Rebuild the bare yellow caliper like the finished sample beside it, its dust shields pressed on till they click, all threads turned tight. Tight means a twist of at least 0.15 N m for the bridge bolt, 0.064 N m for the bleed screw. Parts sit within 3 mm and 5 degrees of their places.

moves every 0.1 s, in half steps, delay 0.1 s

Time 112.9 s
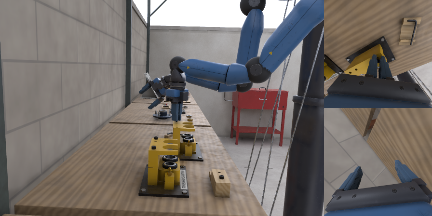C509 R479543619429566524550571451094e598513590 L517554545500600500568500573011e588498509

L502502501500546500500
L502502501500592500500
L502502501501608498500
L502502501501608498500
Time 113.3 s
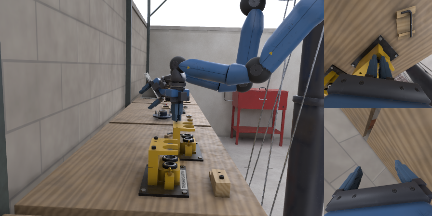C509 R479543619429566524550571451094e598513590 L517554545500600500589500546011e589498509

L502502501500608500500
L500502500500610500500
L500502500501610498500
L500502500500610500500
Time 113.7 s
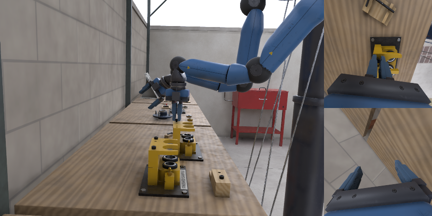C509 R479543619429566524550571451094e598513590 L518554545500600500594500467011e589498509

L500502500500608500500
L500502500501608498500
L499502502501610498500
L499502502500610500500
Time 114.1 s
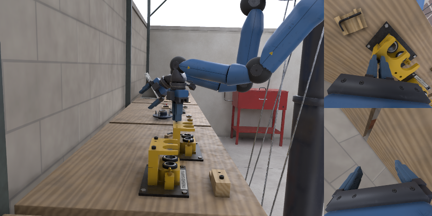C509 R479543619429566524550571451094e598513590 L518554545500600500540500408011e589498509

L499502502500608500500
L499502502500608500500
L499502502500610500500
L499502502500610500500
